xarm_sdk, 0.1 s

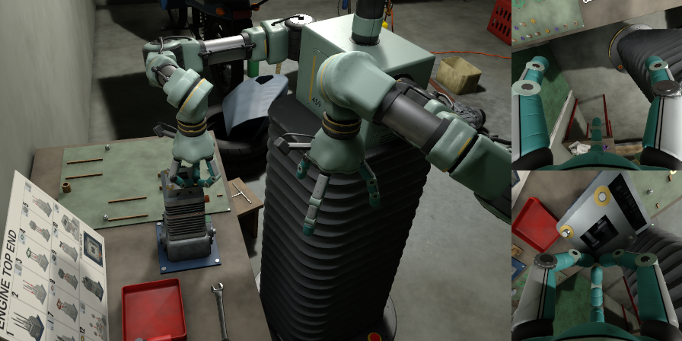R 454 -14 232, 0 0 -100, -100 -4 0, 11, tips 0 -14 132, 12 6 133, -11 6 133. L 339 302 386, 0 0 -100, 0 -100 0, 142, tips 0 82 147, 71 -41 147, -71 -41 147. Base. Camera 790 778 971, -41 -66 -63, -86 51 3
right.set_servo_cartesian([453.6, -13.5, 231.6, 179.8, -0.2, -88.0])
right.set_gripper_position(63)
right.move_thumb(0.0, -13.8, 132.4)
right.move_index(11.5, 6.4, 133.1)
right.move_middle(-11.2, 6.2, 133.1)
left.set_servo_cartesian([338.6, 302.3, 386.2, 179.8, 0.1, 0.1])
left.set_gripper_position(850)
left.move_thumb(0.0, 82.0, 146.6)
left.move_index(71.1, -41.0, 146.5)
left.move_middle(-71.1, -41.0, 146.5)
base.move(0.0, 0.0, 0.0)

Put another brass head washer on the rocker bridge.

right.set_servo_cartesian([453.6, -13.2, 228.3, 179.8, -0.2, -87.9])
right.set_gripper_position(0)
right.move_thumb(0.0, -9.4, 129.5)
right.move_index(3.5, 2.5, 127.3)
right.move_middle(-4.1, 2.4, 128.0)
left.set_servo_cartesian([338.5, 302.3, 386.2, 179.8, 0.1, 0.1])
